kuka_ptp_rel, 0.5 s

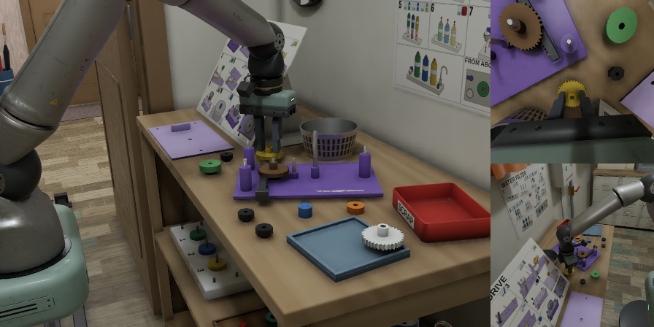R joints 22 32 42 98 -24 59 -14, 555 84 833, 0 0 -100, -68 74 0, 26. Torso joints 355. Base. Camera 128 -935 1214, 32 88 -35, 93 -36 -5

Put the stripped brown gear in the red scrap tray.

PTP_REL {A1 0.43, A2 -1.30, A3 0.61, A4 -1.12, A5 1.16, A6 2.11, A7 -0.87}
GRIP(31.8)
